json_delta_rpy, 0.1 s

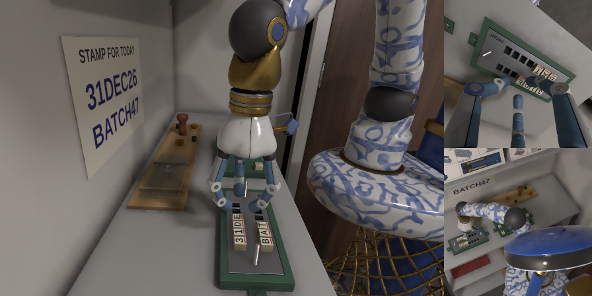R 447 271 67, 1 0 -100, -1 100 0, 33, tips 0 -24 147, 21 12 147, -21 12 146. Base. Camera 492 611 307, -3 -91 -40, -100 0 5

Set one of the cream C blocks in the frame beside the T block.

{"arm": {"position": {"x": -1.3, "y": -21.9, "z": 2.7}, "grip": 0.19, "thumb": {"thumb_x": 0.0, "thumb_y": -1.3, "thumb_z": 1.0}, "index": {"index_x": 2.6, "index_y": 1.7, "index_z": 2.0}, "middle": {"middle_x": -2.7, "middle_y": 0.8, "middle_z": 1.0}}}
